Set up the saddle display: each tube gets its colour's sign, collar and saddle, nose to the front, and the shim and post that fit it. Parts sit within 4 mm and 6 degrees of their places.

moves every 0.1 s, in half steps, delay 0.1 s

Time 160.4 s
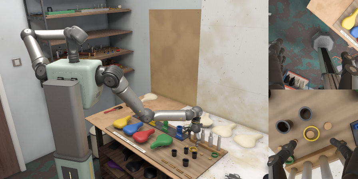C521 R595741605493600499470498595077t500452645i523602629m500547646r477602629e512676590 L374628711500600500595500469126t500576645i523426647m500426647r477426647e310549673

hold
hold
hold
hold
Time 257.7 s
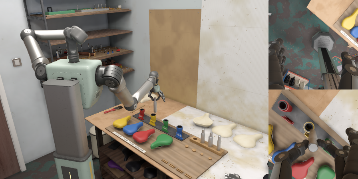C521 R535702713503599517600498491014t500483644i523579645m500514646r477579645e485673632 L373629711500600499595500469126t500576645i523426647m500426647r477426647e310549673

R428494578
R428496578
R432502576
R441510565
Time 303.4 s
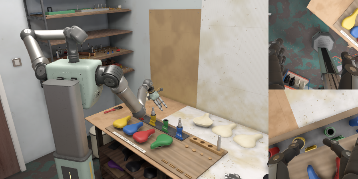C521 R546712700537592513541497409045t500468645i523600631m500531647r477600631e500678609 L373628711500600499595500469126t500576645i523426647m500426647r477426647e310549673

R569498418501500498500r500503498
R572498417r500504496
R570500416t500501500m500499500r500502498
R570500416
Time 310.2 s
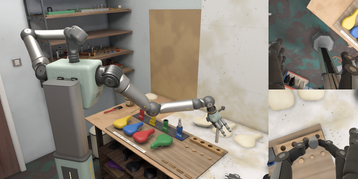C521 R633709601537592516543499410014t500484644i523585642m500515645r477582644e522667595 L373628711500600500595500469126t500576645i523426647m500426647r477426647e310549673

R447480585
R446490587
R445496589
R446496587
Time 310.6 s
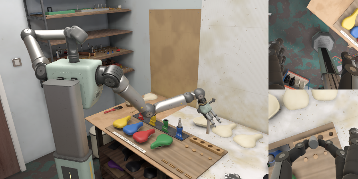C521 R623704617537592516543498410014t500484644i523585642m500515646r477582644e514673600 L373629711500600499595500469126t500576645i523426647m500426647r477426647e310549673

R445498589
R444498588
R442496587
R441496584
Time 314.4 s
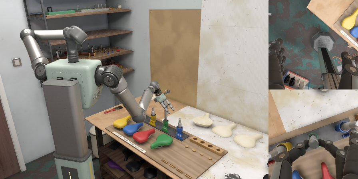C521 R556711687538592514541496409013t500484643i523585642m500515645r477582644e500681600 L373629711500600500595500469126t500576645i523426647m500426647r477426647e310549673

hold
hold
hold
Rt500516493m500473487r500499500
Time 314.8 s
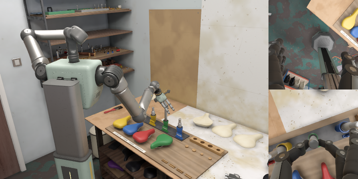C521 R557711687538592514541496409013t500484643i523585642m500515645r477582644e500681600 L373629711500600499595500469126t500576645i523426647m500426647r477426647e310549673

Rt500504499m500493498r500499500
Rt500499500m500500501r500501500
R499500497m500501500r500501500
Rt500500499
Rt500500499m500500499
Rt500498499m500501499
Rt500498500
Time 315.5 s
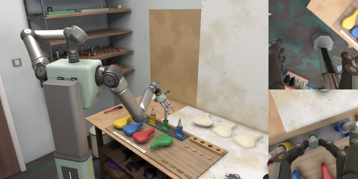C521 R557711687538592513541496409020t500481643i523585642m500518646r477582644e500681600 L373629711500600499595500469126t500576645i523426647m500426647r477426647e310549673

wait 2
Rt500499501i500509494m500501501r500510494
Rt500498501i500513491m500502501r500515490
Rt500498501i500513491r500515490
R499496497t500498501r500510492
R499490497i500505496m500501500r500507494
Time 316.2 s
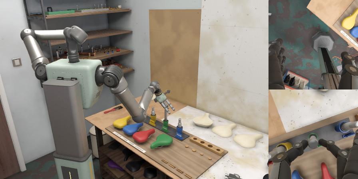C521 R557711687538592514541496409023t500479644i523596635m500520646r477595636e500681600 L373629711500600499595500469126t500576645i523426647m500426647r477426647e310549673

R499476497r500505496
R499460497i500504496
R499454497
R498462499i500502498
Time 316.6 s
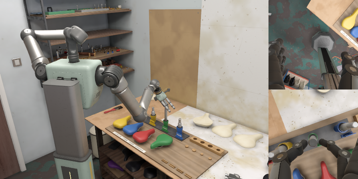C521 R557707687538591514541496409025t500478645i523600631m500521646r477602630e502680600 L373629711500600499595500469126t500576645i523426647m500426647r477426647e310549673

R498478499
hold
hold
R501498498499500502500t500501500
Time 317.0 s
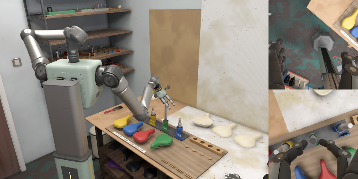C521 R556702687538592514541496409025t500478645i523602629m500521646r477602629e504679601 L373629711500600499595500469126t500576645i523426647m500426647r477426647e310549673

R502496497t500504500m500496500
Rt500505500
Rt500505500m500496500
Rt500505500m500495500
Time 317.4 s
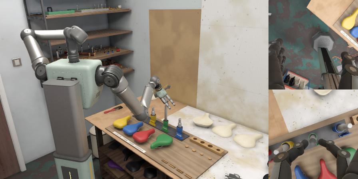C521 R557701686537592513541496409020t500480645i523603629m500518646r477602629e504678601 L373629711500600499595500469126t500576645i523426647m500426647r477426647e310549673

Rt500505500
R498500499t500505500m500495500
R498502499t500505500m500495500
R499508497t500505500m500495500
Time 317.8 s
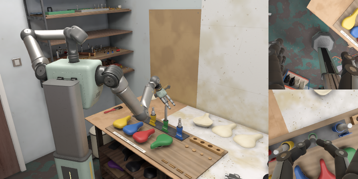C521 R557701686537592513541496409010t500486645i523603629m500514646r477602629e504678601 L373629711500600499595500469126t500576645i523426647m500426647r477426647e310549673

R499514497t500505500m500495500
R499520497t500505500m500495500
R498528499t500501500m500499500
R498540496t500505497i500498502m500489494r500499501
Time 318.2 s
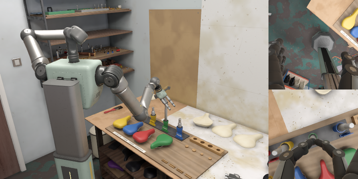C521 R557704687537592514541497409003t500491645i523603629m500511648r477602629e503679601 L373628711500600500595500469126t500576645i523426647m500426647r477426647e310549673

R499544497t500506497i500495504m500487494r500497502
R499546497t500507497i500494505m500485494r500496503
R499546497i500495504m500484493r500496503
R499544495t500508496i500495504m500483492r500494504
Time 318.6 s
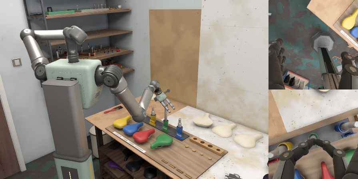C521 R556710687538592514541497409003t500491644i523598633m500511647r477599632e500681601 L373629711500600500595500469126t500576645i523426647m500426647r477426647e310549673

R499544495t500509496i500495503m500482492r500495504
R499544495t500510496i500496503m500480491r500495503
R498542496t500511495i500497502m500479490r500496503
R499534497
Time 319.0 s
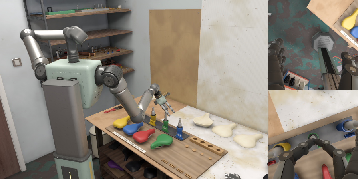C521 R556718686538592514541497409003t500491644i523593637m500511647r477594636e497682600 L373629711500600500595500469126t500576645i523426647m500426647r477426647e310549673

R500526496t500513494i500497502m500477488r500497502
hold
Rt500514493i500497502m500475487r500498502
Rt500515493m500473486r500498501
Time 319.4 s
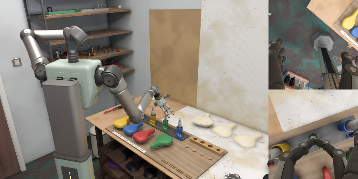C521 R556720687538591514541497409003t500491644i523590639m500511647r477590638e496683600 L373629711500600500595500469126t500576645i523426647m500426647r477426647e310549673

hold
R500516496t500516492i500498501m500471484r500497501
R500504496t500517491i500497501m500470483r500498501
R500492496
R500490496t500519490i500498501m500468481r500498501
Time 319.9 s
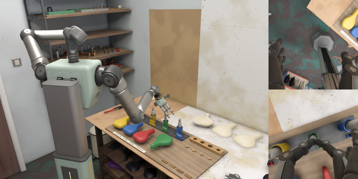C521 R556720687537592513541496409003t500491644i523586641m500511647r477586640e496683600 L373629712500600499595500469126t500576645i523426647m500426647r477426647e310549673

hold
Rt500518491i500497502m500469482r500496502
Rt500513494i500495503m500476488r500495503
R498496499t500512495i500494503m500478490
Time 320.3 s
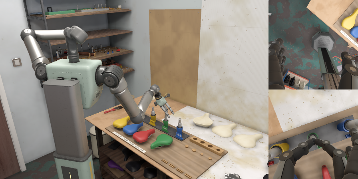C521 R556719686537592513541496409002t500491644i523585642m500511647r477584641e496683600 L373628711500600499595500469126t500576645i523426647m500426647r477426647e310549673

Rm500479489r500496502
R500496500i500497501r500496502
hold
hold
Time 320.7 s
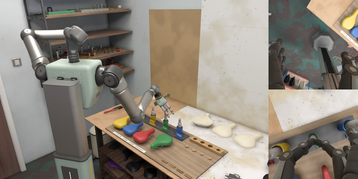C521 R556719687537592513541496409002t500490645i523578645m500510647r477579644e496682600 L373628712500600499595500469126t500576645i523426647m500426647r477426647e310549673

R498498499
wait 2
Rt500507497i500501500m500490496r500502499
Rt500483505i500508497m500511503r500508496
Rt500443502i500516491m500552502r500516491
R499498497t500419488i500515490m500578490r500520487
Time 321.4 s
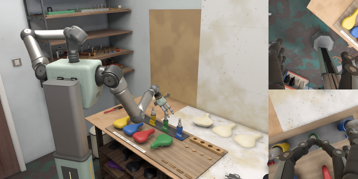C521 R556719687537592513541496409004t500489645i523581644m500511647r477580644e497682600 L373628711500600499595500469126t500576645i523426647m500426647r477426647e310549673

Rt500425477i500516487m500575479r500517487
Rt500451477
Ri500507494m500523485
Rt500488491
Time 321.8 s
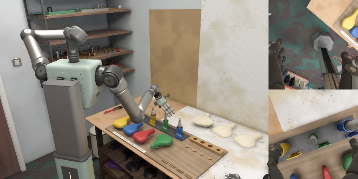C521 R556719687537592513541496409126t500416638i523597633m500588639r477599632e497682600 L373628711500600499595500469126t500576645i523426647m500426647r477426647e310549673

hold
hold
Rt500497497
R499488495t500503503i500496503m500496503r500496503
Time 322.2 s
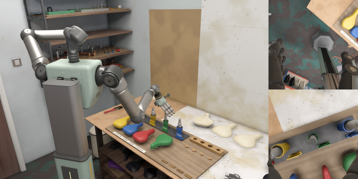C521 R556719687537592513541496409126t500399627i523601629m500600630r477601629e497682600 L373629711500600499595500469126t500576645i523426647m500426647r477426647e310549673

R500470488499502502500t500508507i500492505m500492505r500492505
R505466468497504505500t500511509i500489507m500489507r500489507
R509474433498508508500t500512510i500488508m500488508r500488508
R510486408497510510500t500512509i500489507m500490507r500489507
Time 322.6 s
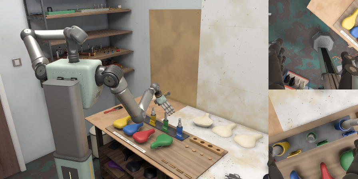C521 R556715685536592512541496409126t500402630i523596633m500595634r477596633e499682599 L373629712500600499595500469126t500576645i523426647m500426647r477426647e310549673

R511492399496512511500t500513509i500490507m500490507r500490507
R512496400496512511500t500508505m500493504r500494504
R513498399496512511500t500507504i500494503m500493504r500494503
R512500400494510510500t500501501i500498501m500498501r500498501e480508458
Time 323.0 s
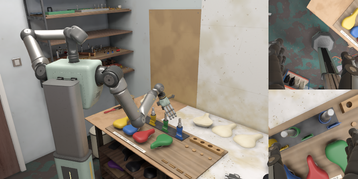C521 R559712662529595507532497405126t500417641i523582642m500581643r477582642e497684588 L373628711500600500595500469126t500576645i523426647m500426647r477426647e310549673

R512500400494510510500t500507503i500496502m500496502r500496502e478508462
R512500398497512510500t500501500i500499500m500498501r500500501e483506462
R511500399497512510500t500503501i500497502m500498501r500497502e485504466
R511504399496512511500t500507503i500496502m500496502r500496502e485502470
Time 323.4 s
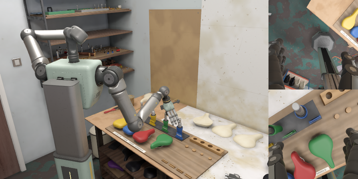C521 R561713640521598502525497403126t500422643i523578644m500577645r477579644e492686578 L373629711500600499595500469126t500576645i523426647m500426647r477426647e310549673

R512510400496512511500t500498499i500501500m500499500r500497501
R512524405498510511500t500498499i500499500r500498501
R511540411498510511500t500506503i500495502m500496502r500495502
R509552426497512510500t500500501i500499501m500501500r500501500
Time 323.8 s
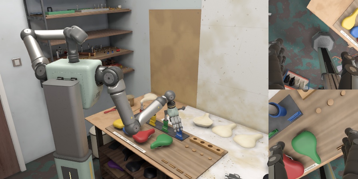C521 R564716619513599499517497402126t500422643i523577645m500575645r477576645e487687573 L373628711500600500595500469126t500576645i523426647m500426647r477426647e310549673

R507560448497512510500
R504558470498512511500r500502499
R502548485498510511500t500499499
R500530496498508508500
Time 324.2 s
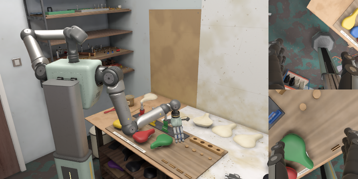C521 R565728607504600497508497400126t500422644i523576646m500576646r477576646e483688575 L373628711500600500595500469126t500576645i523426647m500426647r477426647e310549673

R499512497
hold
hold
R498498499
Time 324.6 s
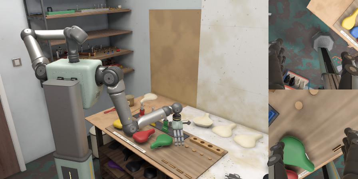C521 R565733606500600496505496400126t500422644i523576646m500576646r477576645e484688576 L373629711500600499595500469126t500576645i523426647m500426647r477426647e310549673

R500494500 L498494499
R500482500e503482502 L498482499e502482501
R498464499e501464503 L499466497e502466501
R499452497e502456501 L498452496e502456501
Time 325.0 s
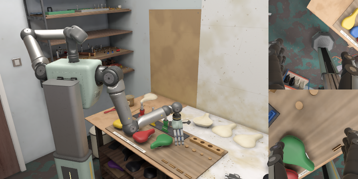C521 R565731606500600496505496400126t500422644i523576646m500576646r477576645e484687576 L373627712500600499595500469126t500576645i523426647m500426647r477426647e310547673

R499448497e505456499 L498448496e503456499
R498450499e505458499 L499452497e504456500
R498458499e502460501 L498460499e503460502
R498470499e499460506 L498470499e501464505
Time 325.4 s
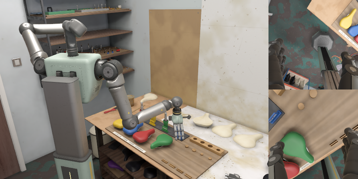C521 R565720606501600496505496400126t500422644i523576646m500576646r477576645e485677576 L373616711500600500595500469126t500576645i523426647m500426647r477426647e310537673

R498486499e498476508 L497486498e500480504
Re500492504
hold
hold
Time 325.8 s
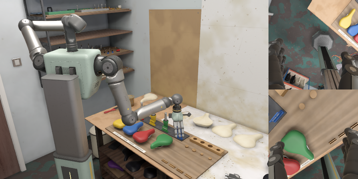C521 R565717606500600496505496400126t500422644i523576646m500576646r477576645e484672577 L373613711500600499595500469126t500576645i523426647m500426647r477426647e310533673

hold
B502504500
L499498497 B509514500
B517527501
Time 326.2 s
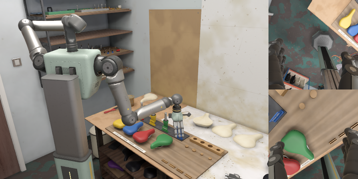C521 R565717607500600496505496400126t500422644i523576646m500576646r477576645e484672577 L373612712499600500595501469126t500576645i523426647m500426647r477426647e309533673

B524537502
B527541502
B527541501
B521533501
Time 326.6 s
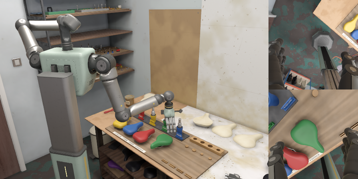C521 R552716623501600496505496400126t500422644i523576646m500576646r477576645e473672590 L359613728500600499595500470126t500576645i523426647m500426647r477426647e298533686

B512519501
hold
hold
hold
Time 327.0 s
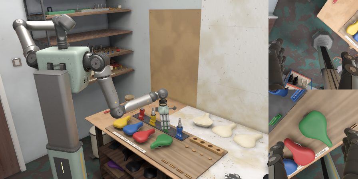C521 R545716631501600496506496400126t500422644i523576646m500576646r477576645e465672600 L352613735500600499595499470126t500576645i523426647m500426647r477426647e290532695

hold
hold
hold
hold
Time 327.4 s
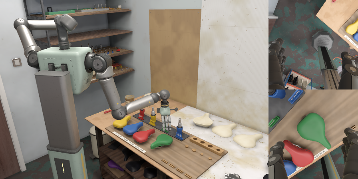C521 R547717629500600496506496400126t500422644i523576646m500576646r477576645e466672599 L354612733499600500595500470126t500576645i523426647m500426647r477426647e291533695

hold
hold
hold
R486500503499486502500
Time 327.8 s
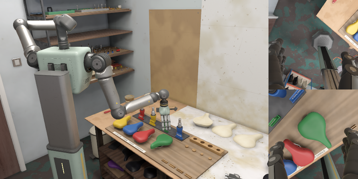C521 R547716629501600496506496400126t500422644i523576646m500576646r477576645e466672599 L354612733500600500595500470126t500576645i523426647m500426647r477426647e290533695

R468498511500470504500
R454498514500464504500
R446498517500466504500
R436498518500466504500
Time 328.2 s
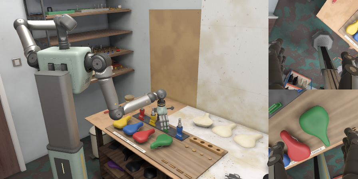C521 R540716632499600496527496404126t500422644i523576646m500576646r477576645e462673598 L354612734500600499595500470126t500576645i523426647m500426647r477426647e291533695

R430498519500466504500
R428502520498464503500
R428504520498464503500
R429510521497466505500
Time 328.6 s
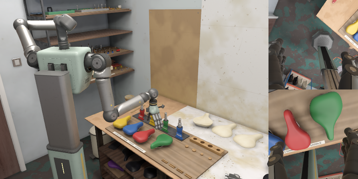C521 R526717636497600494548496413126t500422644i523576646m500576646r477576645e453673594 L354612733500600500595500470126t500576645i523426647m500426647r477426647e291533695

R431516522497466505500
R434526521497466505500
R440534518498466503500
R451544512498466503500
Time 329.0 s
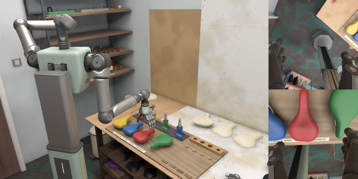C521 R509721641496599490572496431126t500422644i523576646m500576646r477576645e445673589 L354612734500600499595500470126t500576645i523426647m500426647r477426647e291533695

R462550510498466503500
R475548506498466503500
R486542503498466503500
R495534501496466502500
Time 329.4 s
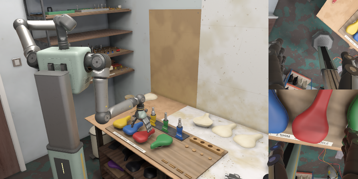C521 R502732643497599487588497452126t500422644i523576646m500576646r477576645e441673587 L354612734500600499595500470126t500576645i523426647m500426647r477426647e291533695

R497524501496468502500
R499512497497480501500
R499504497500494500500
hold
